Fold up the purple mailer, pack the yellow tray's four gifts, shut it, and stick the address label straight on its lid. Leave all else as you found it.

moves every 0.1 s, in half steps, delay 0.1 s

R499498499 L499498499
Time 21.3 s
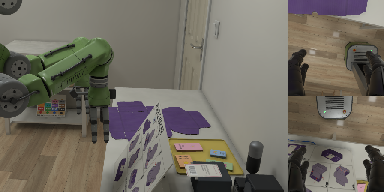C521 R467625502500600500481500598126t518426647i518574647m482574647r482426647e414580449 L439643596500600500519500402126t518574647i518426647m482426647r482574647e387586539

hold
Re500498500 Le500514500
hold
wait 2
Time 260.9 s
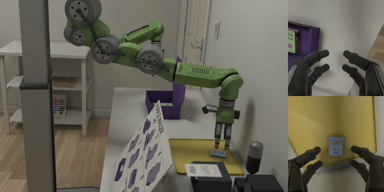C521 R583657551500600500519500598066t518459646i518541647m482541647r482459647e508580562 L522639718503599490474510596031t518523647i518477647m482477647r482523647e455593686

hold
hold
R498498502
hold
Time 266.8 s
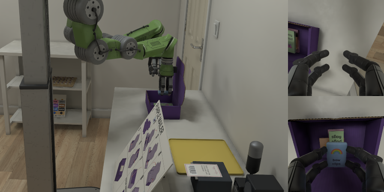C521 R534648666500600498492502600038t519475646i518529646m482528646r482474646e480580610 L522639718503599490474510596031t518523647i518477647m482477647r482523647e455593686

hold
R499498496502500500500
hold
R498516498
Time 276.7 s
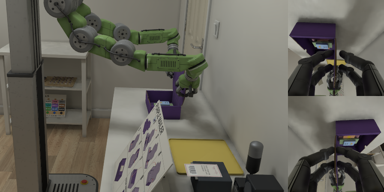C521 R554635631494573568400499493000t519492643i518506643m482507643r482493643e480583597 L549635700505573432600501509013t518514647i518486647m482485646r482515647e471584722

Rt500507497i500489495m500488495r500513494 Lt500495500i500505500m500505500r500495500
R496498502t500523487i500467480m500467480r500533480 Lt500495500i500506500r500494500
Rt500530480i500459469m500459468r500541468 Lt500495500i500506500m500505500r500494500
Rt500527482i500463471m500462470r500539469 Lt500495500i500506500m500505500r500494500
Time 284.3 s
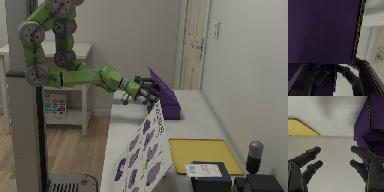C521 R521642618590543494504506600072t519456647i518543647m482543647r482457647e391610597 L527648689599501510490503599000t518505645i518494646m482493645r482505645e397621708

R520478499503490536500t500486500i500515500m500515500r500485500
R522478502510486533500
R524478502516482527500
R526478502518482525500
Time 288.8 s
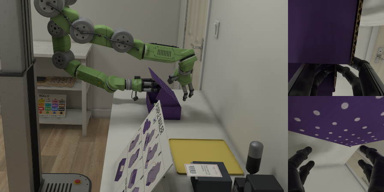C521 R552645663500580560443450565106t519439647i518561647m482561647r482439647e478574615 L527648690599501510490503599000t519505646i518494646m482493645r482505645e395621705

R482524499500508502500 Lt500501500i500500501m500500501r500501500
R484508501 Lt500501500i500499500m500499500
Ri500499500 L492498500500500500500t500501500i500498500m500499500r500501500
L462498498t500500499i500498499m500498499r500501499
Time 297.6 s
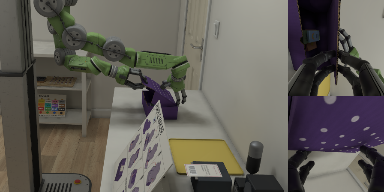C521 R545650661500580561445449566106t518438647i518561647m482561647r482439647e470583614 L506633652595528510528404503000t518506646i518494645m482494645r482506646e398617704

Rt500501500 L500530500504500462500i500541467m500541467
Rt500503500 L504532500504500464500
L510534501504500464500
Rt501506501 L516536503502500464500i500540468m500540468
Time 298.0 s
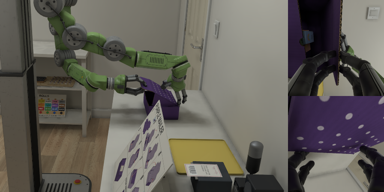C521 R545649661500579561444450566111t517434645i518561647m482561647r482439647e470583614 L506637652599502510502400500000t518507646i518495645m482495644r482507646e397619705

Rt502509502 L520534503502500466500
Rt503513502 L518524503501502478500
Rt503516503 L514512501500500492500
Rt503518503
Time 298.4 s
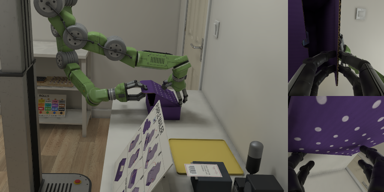C521 R546649661500579561442450564115t516430644i518561647m482561647r482439647e471582613 L507642652598482509482402498000t518507646i518495645m482495644r482507646e401621700

Rt504519503
Rt504520504
Rt504521504
Rt504523504
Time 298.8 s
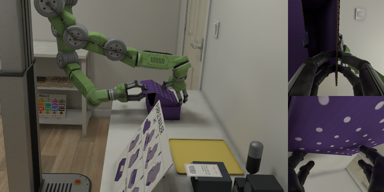C521 R546649661500579561442450564113t517432645i518561647m482561647r482439647e471582613 L508642652598481509481402498000t518507646i518495645m482495644r482507646e402621700

R488504503t504523503
Rt504523503
Rt504523502
Li500541467m500541467
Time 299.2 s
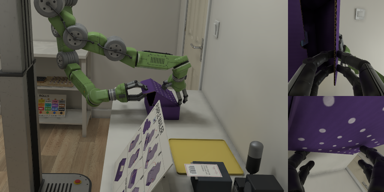C521 R546649661500579561442450564108t519437646i518561647m482561647r482439647e471583613 L508642652598481510481402498000t518506645i518494645m482494645r482506645e402621699

Rt503521501
Li500542465m500542465
Rt502519501
hold
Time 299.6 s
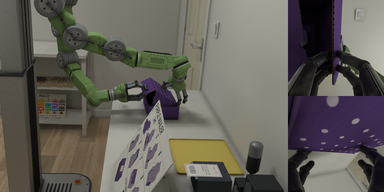C521 R546649661500579561442450565104t520440647i518561647m482561647r482439647e470583613 L508641652598481510481402498000t518506645i518494646m482494645r482506645e402621699

Rt501518501 L508506502
L514504507500500506500
L517506511500500508500t500478487i500533478m500533478r500468479
Rt501517501 L515516511497500510500t500493497i500511495m500511495r500489495
L512524509497500512500t500501500i500500499m500500499r500499500
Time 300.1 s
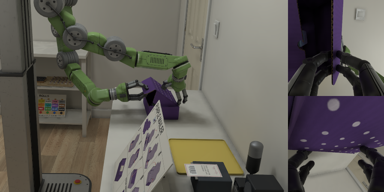C521 R546649661500579561442450565104t519441647i518561647m482561647r482439647e471583613 L509641652598482510482402498000t518506645i518493646m482493646r482507645e402621700

L510526507499500512500t500501500i500500499m500500499r500500501
Rt502513501 L508522504499500512500t500502500i500501498m500501498r500500501
L508518502499498514500t500502500i500501498m500501498r500499500
Rt501511501 L510516505499498516500t500505499i500496498m500497498r500502499
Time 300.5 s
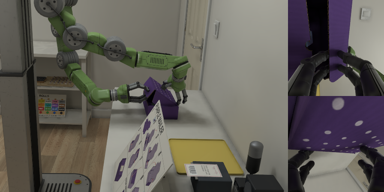C521 R545650661500579561443450565102t519444647i518561646m482561647r482439647e470583613 L510645653599487509487401499005t518510646i518488647m482488648r482512646e401621700

Rt501510501 L512516505499498518500t500506500i500495499m500495499r500503500
Rt501510501 L512512505499498522500t500506500i500495499m500496499
Rt502508500 L510510503496498528500m500497499
L510512503496498534500t500500501i500498500m500499500r500498501
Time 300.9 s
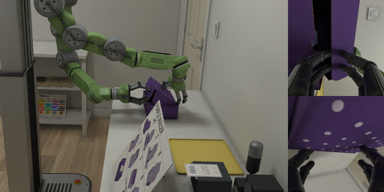C521 R545649661500579561443450565102t518443648i518561646m482561647r482439647e470583613 L511647653600498509498400500018t518518646i518484646m482484646r482521646e401620701

Rt502507500 L510512503498498536500t500496499i500504499m500505499r500493498
Rt501506500 L506512502498500534500t500492497i500509497m500509497r500487495
L504510502499500522500t500491497i500509497m500509497r500485495
Rt501504501 Lt500493498i500506498r500489497
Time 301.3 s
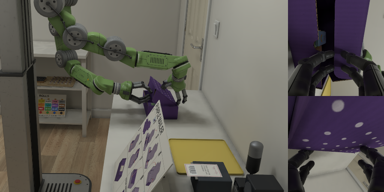C521 R545649661500579561444449565102t519444647i518562646m482561647r482439647e470583613 L513649654597520510520402502008t518515645i518491644m482491644r482517645e400619702

Rt501502501 Lt500495499i500504498m500504498r500492498
Ri500498501 Lt500496499i500504498m500504498r500493498
Rt500501500 L500498502498500504500t500500501i500499500m500499500r500498500
R494502504t500500499 L498496504497500518500t500503502i500496502m500496502r500501502
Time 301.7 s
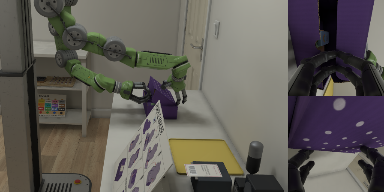C521 R545649661500579561444449566102t519444648i518562646m482561647r482439647e470583614 L513650654597524510524403502000t518508643i518495642m482495642r482508642e400619702

R494502506500500500500t500499500 L496494504496500530500t500504502i500494502m500495502r500503502
R496502508498500498500t500499500i500498500 L494492504496502536500t500510504i500489504m500490504r500509504
R496502508498500498500t500498500 L494492504496502538500t500511504m500491503r500508503
R495504510 L494492504498502540500t500511503r500507502e517494487
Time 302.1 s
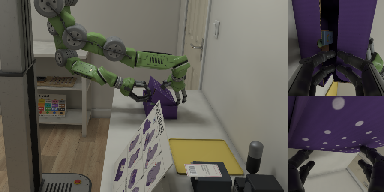C521 R545649662500579561444450566103t519442647i518561647m482561647r482439647e470583614 L512649654591541509541409504005t518510645i518489644m482489645r482511645e400618702

R494504508500496496500t500498499 L496492504498502540500t500510503r500505501e523494481
R488506503499488490500 L492500502496500540500r500502500e527492480
R482508499497480484500 L488510499496500538500r500500499
R480510495497476482500 L486518499498500532500t501506501r500499500
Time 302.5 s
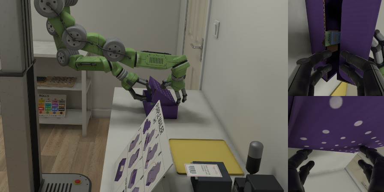C521 R545649663501579561440451564105t519440646i518561646m482561647r482439647e469584614 L510649655576565507565424506019t518518647i518483647m482483647r482518647e403616700

R478510493499474480500 L486518499498500526500t501505501
R479510491499474480500 L488518499499500524500
R481512491499476484500 L490516499497500520500t500503500
R484510493499486490500i500497501 Lt500502500
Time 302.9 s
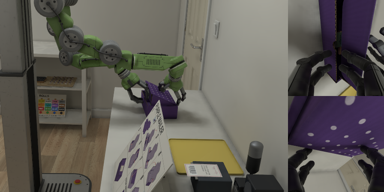C521 R542650662501579561425460553107t519439646i518562646m482561647r482439647e465588614 L506654654561579506579439507021t519520647i518483647m482483647r482514646e407615697

L500500500500500504500t500501500r500504501
R492508498496496498500i500496502 Lr500506501
Lt500501501
Ri500496501 Lr500507501
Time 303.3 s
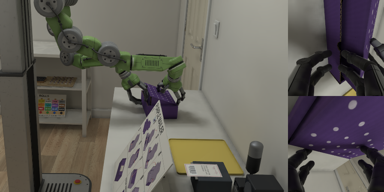C521 R541650661501579561421463549107t519440646i518562646m482561647r482439647e465589613 L505656654557582505582443507020t519519647i518483647m482483647r482513646e408615697

Ri500495501 L498496500t499500501r500508502
L480490499r500509502
R492508500498494496500 L462484496t500504500i500497500m500497500r500512502
R486508501499484490500 L456476497t500507500i500494500m500494500r500509500
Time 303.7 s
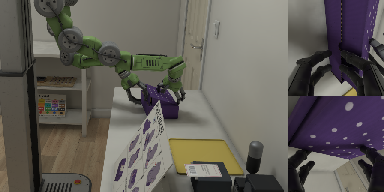C521 R541651661500579561421463548106t519439646i518561647m482561647r482439647e465589613 L504655654557582505581442507019t518518647i518483647m482483647r482518647e407615697

R482508499499474484500 L458468502t500504499r500503499
R480508497499470482500i500496500 L462458506r500499499
R482508493501470480500i500497500 L469458508
R485512491501470478500 L484472507
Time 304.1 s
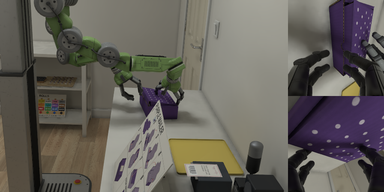C521 R538652661498580561411471536105t519439646i518560647m482561647r482439647e464590613 L495648654557582505581442507030t518523647i518478647m482478647r482525647e402614701

R485514487499470478500
R485514485499470478500
R489510487501474480500
R490508491501484486500
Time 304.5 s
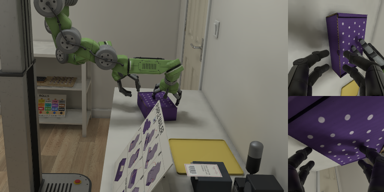C521 R536654659497580561402484516105t519439646i518561646m482561647r482439647e461593612 L493645655557582505582443507030t518523647i518477647m482477647r482524647e401614701

Ri500496501
hold
hold
hold
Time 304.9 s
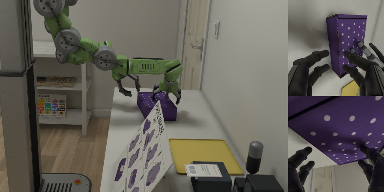C521 R535653659497579561401489510106t519439646i518562646m482561647r482439647e461593612 L493645655557582505582443507030t518523647i518477647m482477647r482524647e401614701

hold
L498498496
Ri500495502 L500500496
hold
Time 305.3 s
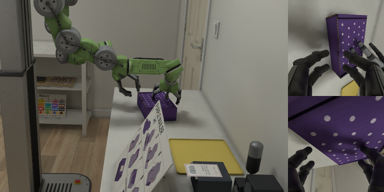C521 R535653659497579561401488510106t519439646i518562646m482561647r482439647e461593612 L493645655557582505582443507030t518523647i518477647m482477647r482524647e401614701

hold
R494508494
R500482496
R508452496498498496500t500503501i500495501m500498500r500502500 L498492504
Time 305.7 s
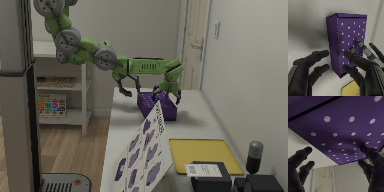C521 R535653658496579561401488510105t519439646i518561647m482561647r482439647e461593612 L493645655557582505582443507030t518523647i518477647m482477647r482524647e401614701

R508426494498502498500t500508501i500493500m500493500r500508500 L497458524
R499426486496508502500t500511500i500491499m500489500r500512500 L497430544496494498500t500502500i500498500m500498500r500501500
R492442471492518506500t500509500i500491499m500489500r500512500 L507442547470468494500
R490460461489526509500t500506500i500490500m500489500r500512500 L520470539443440489500m500498500
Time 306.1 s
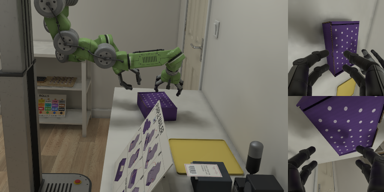C521 R536639655499581559402489514086t519449647i518551647m482553647r482448647e460591611 L494636660558581504580442513032t518524647i518476647m482476647r482524647e400612702

R491472455489530511500t500504500i500488500m500489500r500512500 L528484534431426488500r500501500
R491476451491530512500t500505500i500488500m500489500r500512500 L530486530426424490500
R491478451491530512500t500506500i500489500m500488500r500512500 L530486530424426491500
R489478451489532511500t500508500i500488500m500488500r500512500 L528488532422428493500
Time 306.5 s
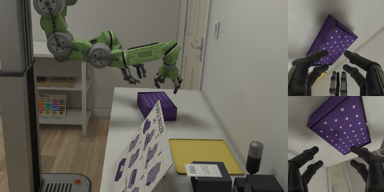C521 R535634645505585552408483537067t519455647i518538647m482540647r482462647e455590609 L500632667564577495552462576034t518525647i518475647m482475647r482525647e397612704

R489476451489532509500t500509500i500488500m500488500r500512500 L528488534420430495500
R485476455492532508500t500512500i500493500m500489500r500505500 L528488534420432497500
R481478457492532508500t500512500i500494500m500494500r500505500 L526490534418434501500
R475480454492534508500t500512500i500496500m500496500r500504500 L526492536416434503500
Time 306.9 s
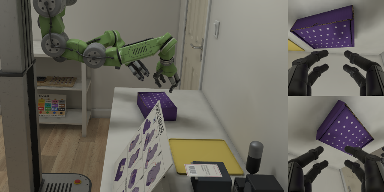C521 R532629635512589545421481559043t519468647i518527647m482526647r482473647e451590606 L507630674570570486504516599034t518525647i518475647m482475647r482525647e394612705

R467480456491532510500t500508498i500484496m500486496r500516496 L524492535414436505500e494506498
R458480459489530511500t500502500i500498500m500498500r500502500 L524494535413438509500e498508496
R446480463485528511500t500501500i500502500 L524494537413442511500
R432482466483526513500 L522496539411444513500
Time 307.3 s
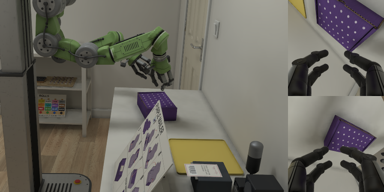C521 R525625626515593535439481577026t519476646i518518646m482519646r482482646e443590605 L513628681575563477461569561034t518525647i518475647m482475647r482525647e393613705

R418484471481526515500 L520498539409446515500
R407484472481526513500 L520498539411448517500
R403486472481526513500e430498504 L522500541409450519500
R411488473481524511500e444506503 L520500539408452523500
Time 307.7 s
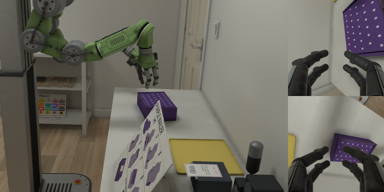C521 R507621618513597519458488590030t519477646i518523646m482522647r482478647e429588606 L518628690578554468441580488034t518525647i518475647m482475647r482525647e394613704

R445492483487516509500 L520502541408454525500
R480498495 L522502541406456526500
L522504541406460528500
L520504541406464528500
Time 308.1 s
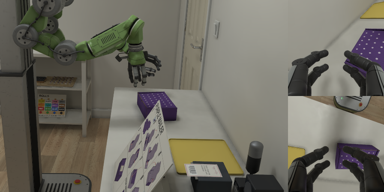C521 R498620615510599511467493594030t519477646i518523646m482522647r482478647e421589606 L523628698581544460444536425034t518525647i518475647m482475647r482525647e398612704

L518504541406466532500
L516502541406468534500
L518502541406470536500
L517504543406472538500
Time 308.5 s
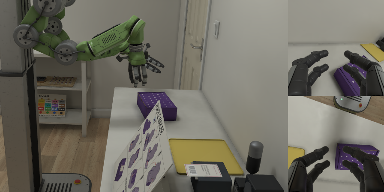C521 R498620615509599511467492594030t519477646i518523646m482522647r482478647e421588606 L527629707581534453465464414034t518525647i518475647m482475647r482525647e404611706

L519504543405476540500
L520504541405480540500
L518502541405482542500
L516502539411484543500e538494530
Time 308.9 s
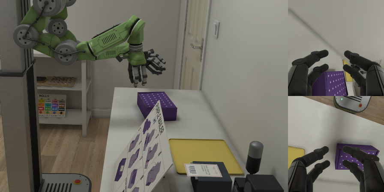C521 R498620615509599511467492594030t519477646i518523646m482522647r482478647e421588606 L532629716581522446497410458034t518525647i518475647m482475647r482525647e412609712

L511500525444492527500
hold
L498498498498498502500
hold
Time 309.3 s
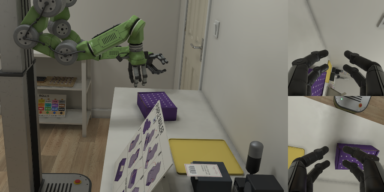C521 R498620616509599511467492594030t519477646i518523646m482522647r482478647e421588606 L534629720581517443514401490034t518525647i518475647m482475647r482525647e418608716

L496498498502500500500
hold
hold
hold
hold
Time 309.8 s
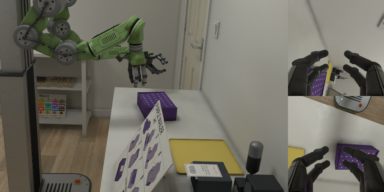C521 R498620615509599511467492594030t519477646i518523646m482522647r482478647e421588606 L534629720581518444514402490034t518525647i518475647m482475647r482525647e417608716

R498500498
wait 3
B500498498
B502490491
B504479480
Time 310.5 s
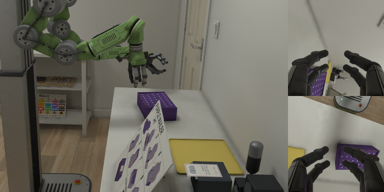C521 R498620615509599511467493594030t519477646i518523646m482522647r482478647e421588606 L534630719581517443514402490034t518525647i518475647m482475647r482525647e417608715

B505468469
B506459460
B508451453
B509444446
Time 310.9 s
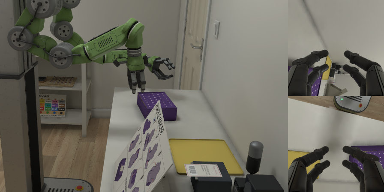C521 R497620589510599510477493597030t519477646i518523646m482522647r482478647e420589590 L543630689575518436513402489034t518525647i518475647m482475647r482525647e425608700

B509439441
B508436438
L496498499 B508435437
B509435437
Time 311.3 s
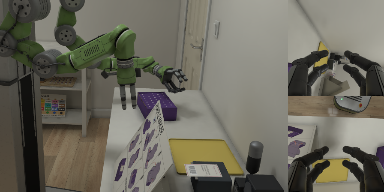C521 R488620543512599508494492600030t519477646i518523646m482522647r482478647e413588560 L552630634562518424511402486034t518525647i518475647m482475647r482525647e437608667

B509438440
B508444445
B507450451
B506458459
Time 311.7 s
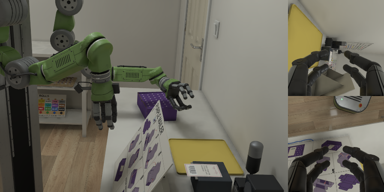C521 R472621500513599507511492599030t519477646i518523646m482522647r482478647e400588529 L550630578548518414508402484034t518525647i518475647m482475647r482525647e443608630

B505467468
B504477478
B503488489
hold
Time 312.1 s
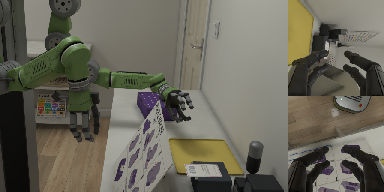C521 R461620480514599505520492598030t519477646i518523646m482522647r482478647e391588513 L545629552541518410507402484034t518525647i518475647m482475647r482525647e443608610

hold
hold
hold
hold
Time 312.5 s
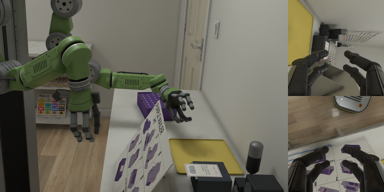C521 R462620482514599505520493598030t519477646i518523646m482522647r482478647e390588512 L546630553541517410507402484034t518525647i518475647m482475647r482525647e444608608

hold
hold
hold
hold
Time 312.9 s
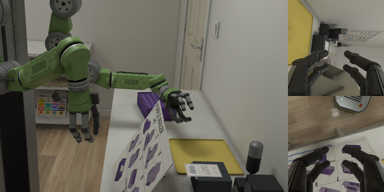C521 R461620481514599505520492598030t519477646i518523646m482522647r482478647e390588512 L545630552541518410507402484034t518525647i518475647m482475647r482525647e444608608

L482524466497504499500t500497500i500503500m500503500r500497500
L465548428495506498500t500492498i500511497m500512497r500489497
L458560411495506498500t500498500i500502500m500502500r500498500
L458558411494508497500t500493498i500510497m500510497r500490497
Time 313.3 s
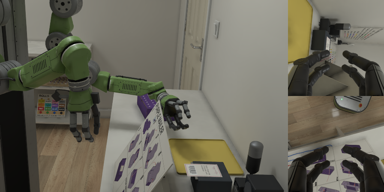C521 R461620481514599505520493598030t519477646i518523646m482522647r482478647e390588512 L541636542538515409506401486023t518520646i518481645m482481646r482519645e443609607

L460558415494508497500t500502501i500496501m500496501r500503501
L466554418495506498500
L476546424497504499500
L485538429499502498500r500503501
